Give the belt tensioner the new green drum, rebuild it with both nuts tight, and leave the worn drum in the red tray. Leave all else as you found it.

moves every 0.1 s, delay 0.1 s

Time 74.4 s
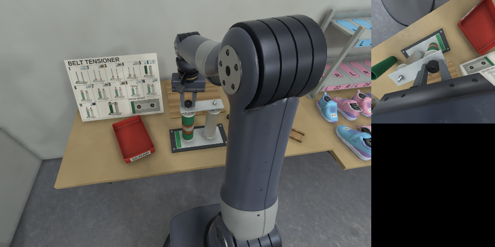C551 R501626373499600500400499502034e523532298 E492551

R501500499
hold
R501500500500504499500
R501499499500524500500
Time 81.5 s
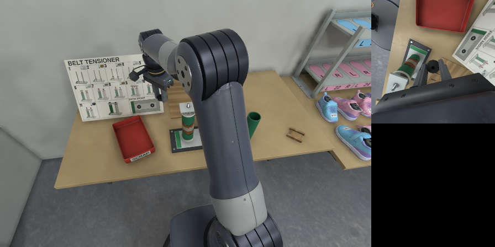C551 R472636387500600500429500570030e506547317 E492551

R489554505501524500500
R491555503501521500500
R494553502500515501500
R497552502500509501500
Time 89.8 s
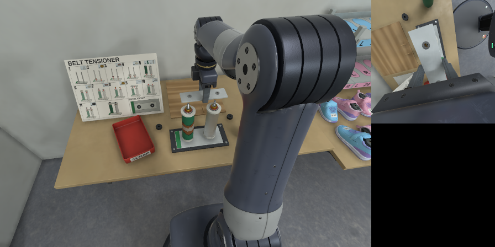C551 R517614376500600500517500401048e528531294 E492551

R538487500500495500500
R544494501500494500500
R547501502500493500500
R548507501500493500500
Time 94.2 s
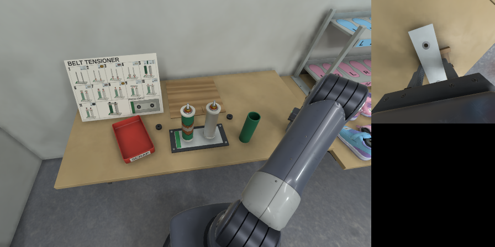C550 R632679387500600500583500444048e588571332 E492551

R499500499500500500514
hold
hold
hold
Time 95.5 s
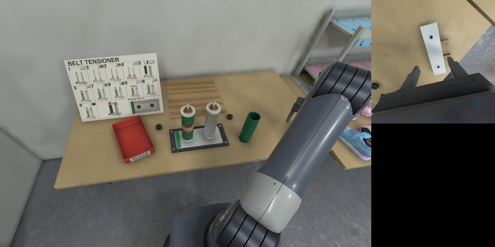C550 R625657386500600500586500450073e579554325 E492551

R461460496500492500500
R456462497500491500500
R453464497499491501500
R452469496499491501500
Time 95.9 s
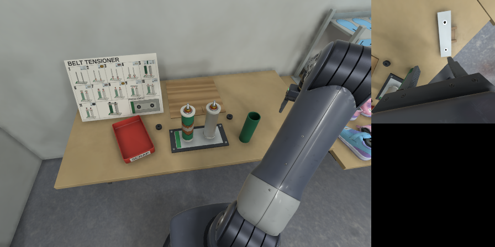C550 R608639385501600501592500461073e566542318 E492551

R450471496500491500500
R449473496500491500500
R448475496500491501500
R448477496500490501500
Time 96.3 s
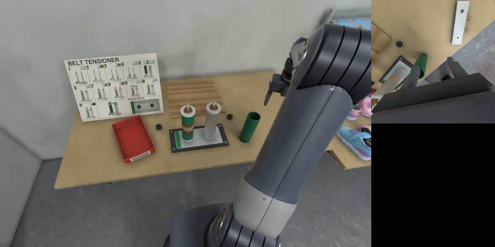C550 R586627383501600500596500474073e554533309 E492551

R448479497500490500500
R446480497500490500500
R446482497500491501500
R447484496500491501500
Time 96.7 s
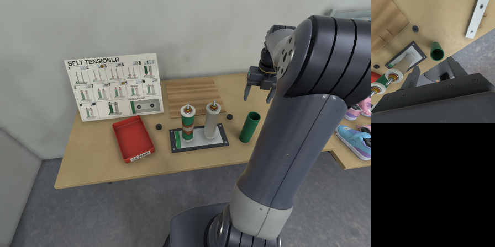C550 R563618381501600501599499488073e545529301 E492551

R445486496500491501500
R445488497500491500500
R444490497499491500500
R443492497500492501500
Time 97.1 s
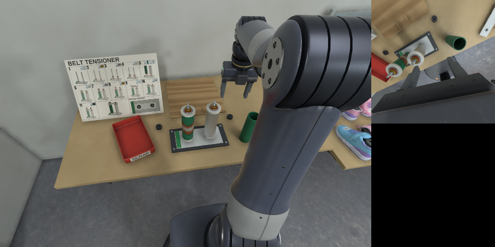C551 R538613374501600500600499498073e534528292 E492551

R445496497500493501500
R445501497500493501500
R446507497500493501500
R457517498500494501500
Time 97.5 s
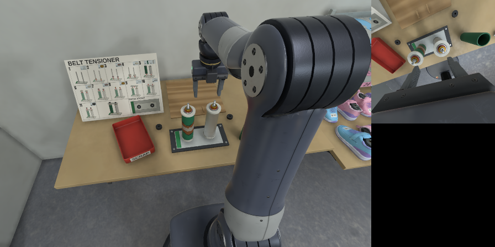C551 R514612373500600500600500510073e528528293 E492551

R471527499500496500500
R485535500500498500500
R495539500500499501500
R501533500
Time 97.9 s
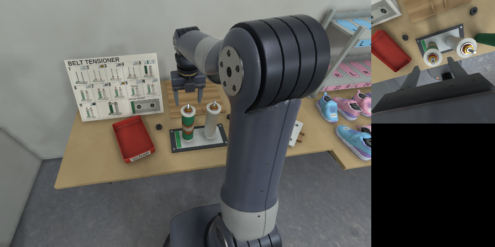C551 R500627374501600500599499514073e522533300 E492551

R502524499
R501513499
hold
hold
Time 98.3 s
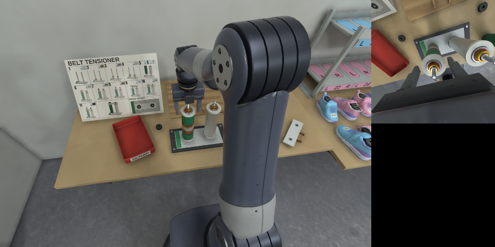C551 R501636373500600500599500514073e521534302 E492551

hold
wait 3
R502500500
hold
hold
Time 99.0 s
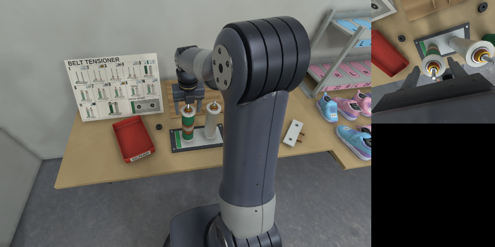C551 R501636374500600500599500514073e521534302 E492551

hold
R502499499
R502500500500500500474
R502500500
hold
R501499499
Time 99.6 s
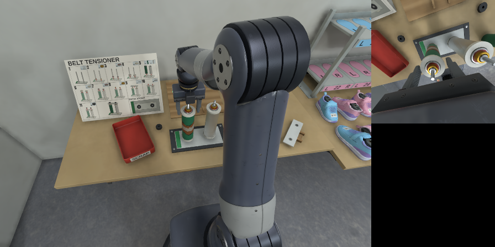C551 R501636374500600500599500514059e521534302 E492551

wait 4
R501496499
R502492499
R502484499
R501475499
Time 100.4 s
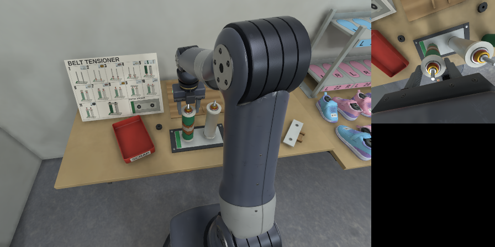C551 R501636373500600500599500514058e522534301 E492551

R501470499
R502468499
R502471499
R501475500
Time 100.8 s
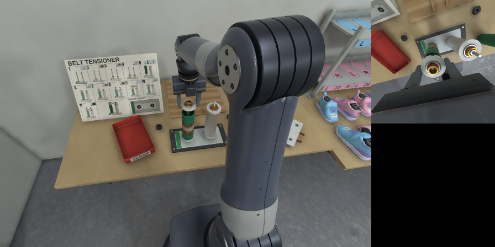C551 R502624373500600500599500514058e523532297 E492551

R504478502500501500500
R508480505500502500500
R516484511500503500500
R524488517500503500500
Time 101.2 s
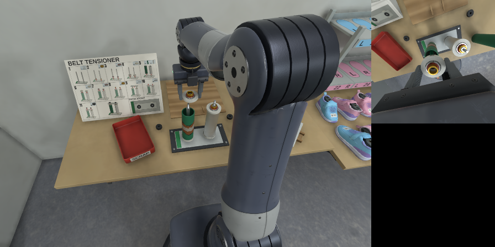C551 R504615375500600500599500513058e524532296 E492551

R531493522500504500500
R535498525500505500500
R536503526500506500500
R536507526500506500500
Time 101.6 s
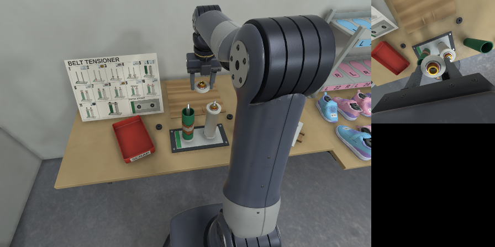C551 R518613385499600500600501506058e528535304 E492551

R536510526500507499500
R536513526501507499500
R534515525501507500500
R534517524500507500500
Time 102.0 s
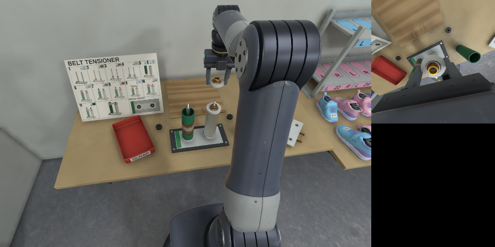C551 R533618397500600500600500496058e533540315 E492551

R533520524500507500500
R531522523501507500500
R529524521501507500500
R528525520500507499500
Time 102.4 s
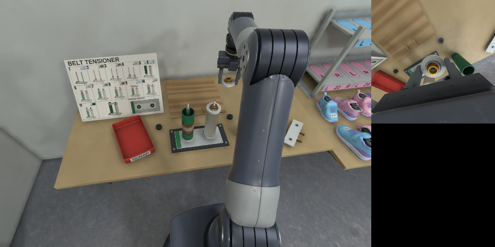C551 R547628407499600500599501485058e539549326 E492551

R525525518500507499500
R522525516501506500500
R520525514501506500500
R518525512501506500500
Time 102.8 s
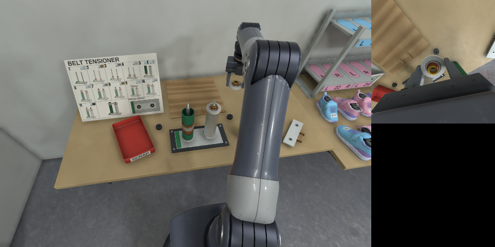C551 R558639415500600500597500476058e544559334 E492551

R515526511500505500500
R513525510500504500500
R512526508500504500500
R511526507501504500500
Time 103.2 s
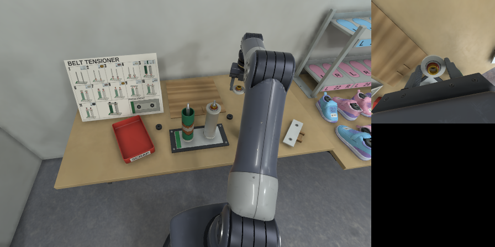C550 R565648425500600499596500472058e552565345 E492551

R509526506501504500500
R507525505500504499500
R507527504500504499500
R505526504500503500500
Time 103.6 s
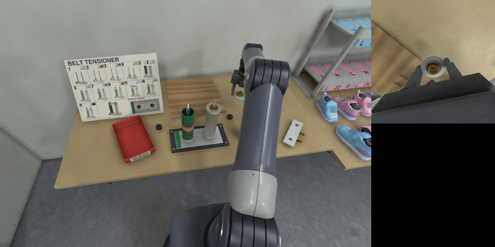C550 R569660427500600500594500466058e554573349 E492551

R504526502501503500500
R503526502501503500500
R502524501500502500500
R501522500500502500500
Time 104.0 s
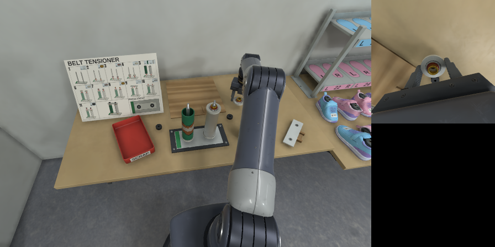C550 R570672429500600500593500462058e555580352 E492551

R501517499
R501511499
R500507499
R500505500
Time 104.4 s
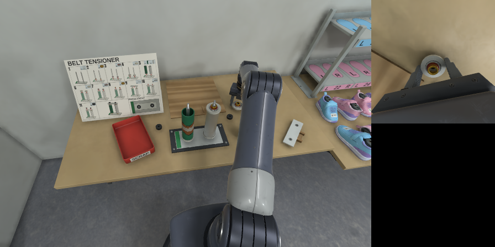C550 R571679429500600500592500461058e555583353 E492551

R500503499
R500500499
hold
hold
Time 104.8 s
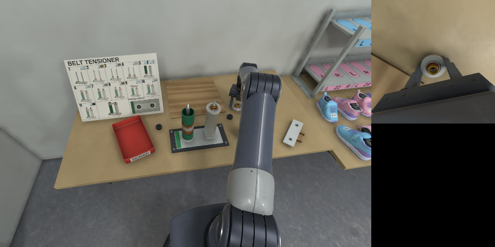C550 R571680429500600500592500461058e555584353 E492551

hold
hold
R499498499
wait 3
R500499499500500500515
hold
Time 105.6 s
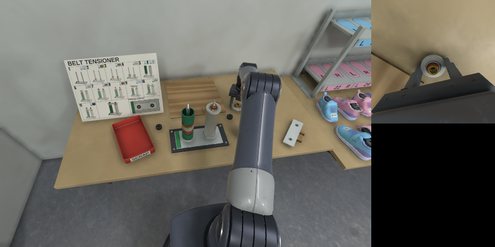C550 R570680429500600500592500461058e555584353 E492551

hold
hold
hold
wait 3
R500496499
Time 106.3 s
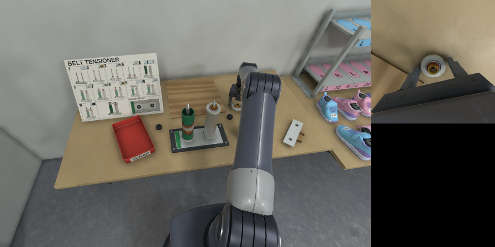C550 R570680429500600500592500461073e555584353 E492551

R500490499
R500482499
R499474499500500500495
R496461496500498500500
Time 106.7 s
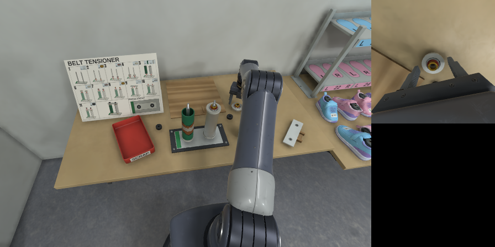C550 R570673429500600500592500461069e555580352 E492551

R491452492500495500500
R485450487500494500500
R479452483500493500500
R474455480500492500500
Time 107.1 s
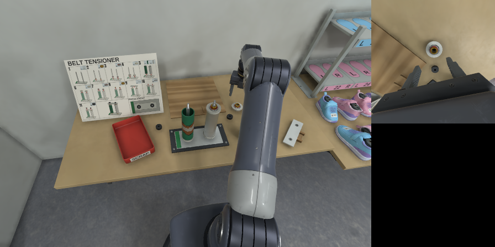C550 R564653424500600500595500469068e551564344 E492551

R471456477500491500500
R468460475499491500500
R467463474499491500500
R466466473500491501500
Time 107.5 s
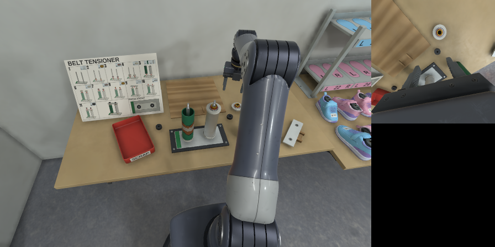C550 R551635414501600500598500482068e544549333 E492551

R465467472500491501500
R464468471499490500500
R463471471499490500500
R461473470500491500500
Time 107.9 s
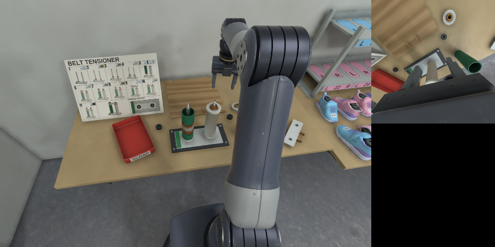C551 R534624398500600500600500492068e532541315 E492551

R461476469500491500500
R460479468500491500500
R459482468499492501500
R458489467499493501500
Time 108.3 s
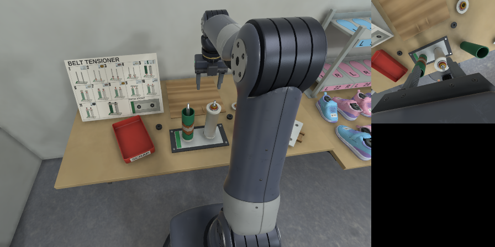C551 R516615384500600500600500505068e527534302 E492551

R460498468500493500500
R469512476500494500500
R480525485500496501500
R491535493499498501500
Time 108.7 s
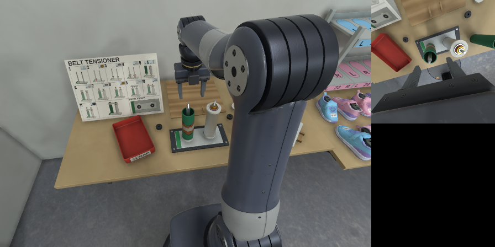C551 R504618373500600500599500514068e526530295 E492551

R497539498
R500540500
R501538500
R501529499
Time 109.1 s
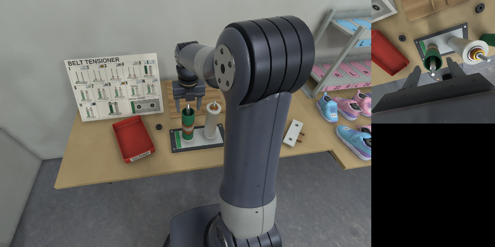C551 R501637374500600500599500514068e521535303 E492551

R501519499
R500508500501499500500
hold
hold
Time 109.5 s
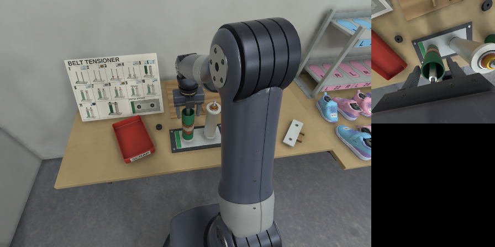C551 R501642374500600500599500515068e520536305 E492551

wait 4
R502500500
hold
hold
hold
R501500498
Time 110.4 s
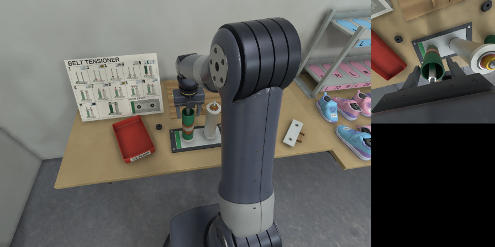C551 R502642374500600500599500515068e520536305 E492551

R501500498500500500472
hold
hold
hold
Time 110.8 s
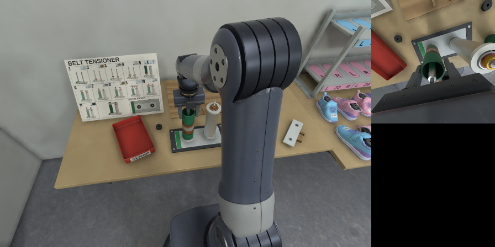C551 R502642373500600500599500515053e521536305 E492551

hold
hold
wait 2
R501495499
R501489499
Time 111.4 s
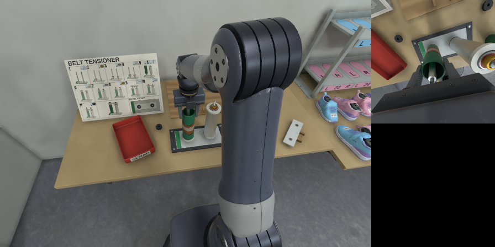C551 R502642373500600500599500515052e521536305 E492551

R501483499
R501477499
R501466500
R501458500
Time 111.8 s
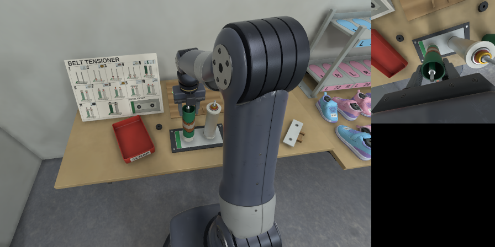C551 R502635373500600500599500515052e522533300 E492551

R501454499
R501454499
R501454499500501500500
R501453499
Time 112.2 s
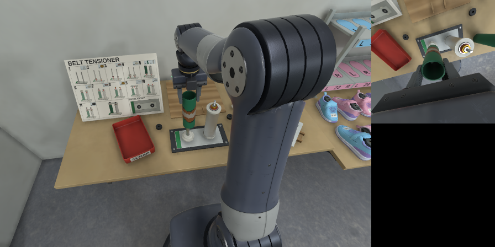C551 R502615373500600500599500515052e524531294 E492551

R500455499
R500454499
R501455499
R500456500
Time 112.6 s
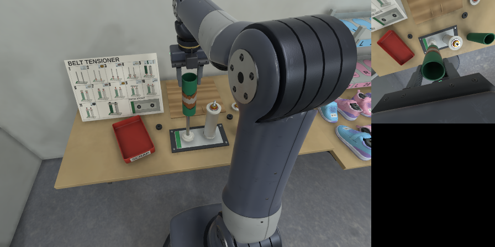C551 R502596373500600500599500514052e525530291 E492551

R492464500500499500500
R481476499500498500500
R465490499501496500500
R454503499501495501500
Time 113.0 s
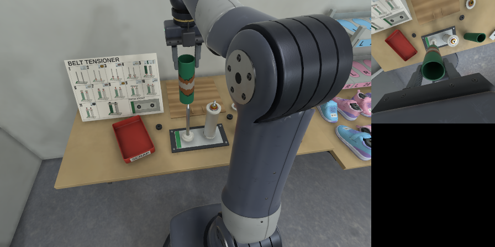C551 R496582373501600500599499517052e522531293 E492551

R450513499500494501500
R450520499500493500500
R453524500500493500500
R453528499500493500500
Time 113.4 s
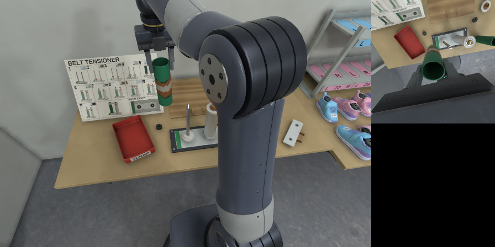C551 R474589373501600500597499526052e513534299 E492551

R456530500500493501500
R458532499500492501500
R461535499500493500500
R463538499500493500500
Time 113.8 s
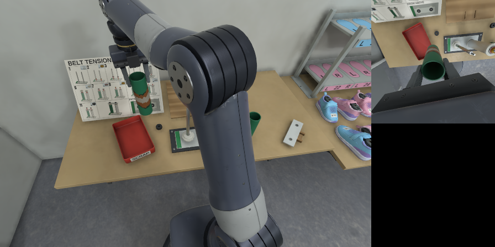C551 R455604373500600500593500537052e503540304 E492551

R467541500500493501500
R472543500500493501500
R478546499500494500500
R484545499500495500500
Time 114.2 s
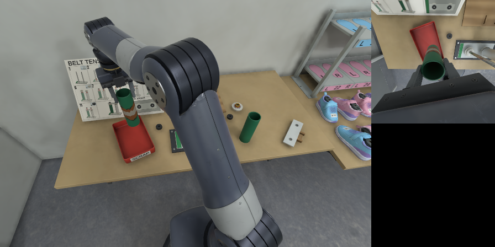C551 R440623373500600500589500546052e493547310 E492551

R493534499500497500500
R499520499500498500500
R501508499
R501502499
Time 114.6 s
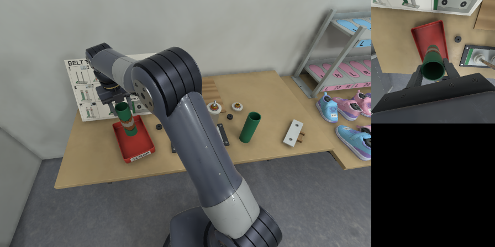C551 R437636373500600500587500550052e491551312 E492551

hold
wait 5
R501497499
hold
hold
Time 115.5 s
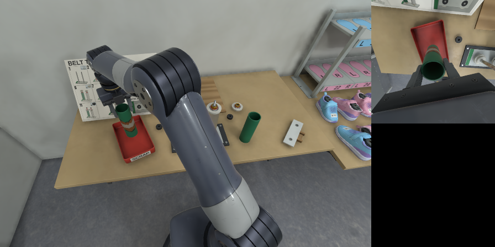C551 R437637373500600500587500550052e490551312 E492551

hold
R502504499
R502512499
R501520500
R500523500
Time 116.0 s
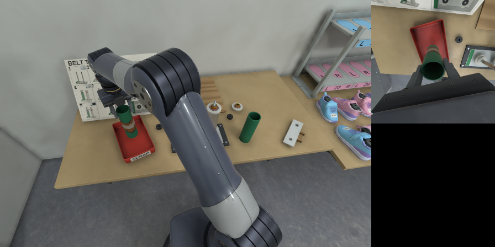C551 R437640373500600500587500550052e490552313 E492551

R501520499
R501512499
R501506499
R501504499
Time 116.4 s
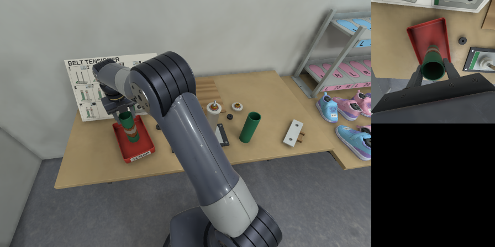C551 R437649373500600500587500550052e488554314 E492551

R501502499
hold
hold
R501498499
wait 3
